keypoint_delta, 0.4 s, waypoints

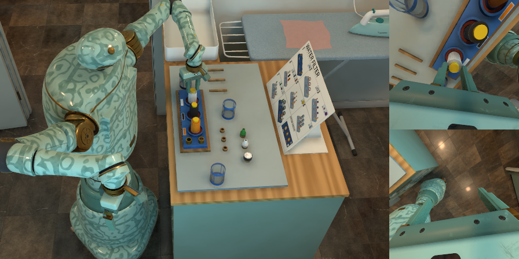R -184 1195 691, 0 100 0, -28 0 -96, 110. L 35 1421 1426, -1 100 0, -91 -1 -41, 32. Base. Camera 2427, 2 77 64, 100 -3 0

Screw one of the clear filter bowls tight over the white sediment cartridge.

R500500500 L494472526473500466530500534 B500500500
